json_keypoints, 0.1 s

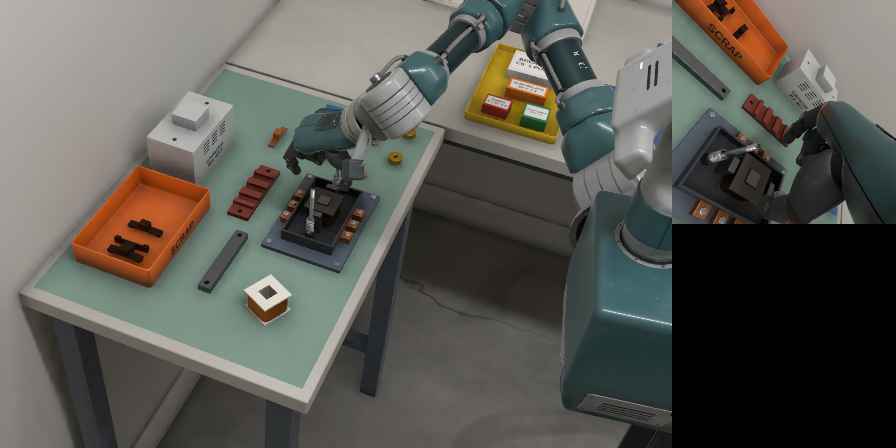R 472 -212 105, -2 -23 -97, 99 -16 1, 41, tips 15 8 124, 15 85 125, 6 43 75, -10 40 66, -21 39 60. Base. Camera 294 740 977, 11 -70 -71, -97 -22 7
{"arm": {"points": [474.8, -184.7, 222.2, 442.0, -207.4, 105.0, 502.1, -217.1, 105.9], "thumb": [15.0, 8.3, 124.3], "index": [15.2, 85.1, 125.2], "middle": [6.3, 43.5, 74.6], "ring": [-10.0, 40.0, 66.1], "little": [-20.8, 38.9, 59.7]}, "base": [0.0, 0.0, 0.000]}

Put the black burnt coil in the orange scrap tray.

{"arm": {"points": [468.0, -191.6, 179.4, 434.4, -214.6, 62.5, 495.1, -224.5, 63.1], "thumb": [15.1, 7.8, 124.2], "index": [15.2, 85.7, 125.1], "middle": [6.3, 43.5, 74.9], "ring": [-10.1, 39.8, 66.5], "little": [-20.5, 39.0, 59.7]}}
